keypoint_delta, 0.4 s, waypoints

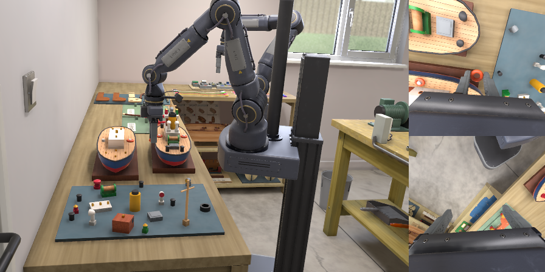R 117 238 2000, 0 100 0, -57 -1 -82, 110. L -155 412 1338, 0 100 -1, 25 -1 -97, 28. Base. Camera 563, 2 28 96, 100 -6 0

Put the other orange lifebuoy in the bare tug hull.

R500500500 L382478584491499529507499476 B500500500
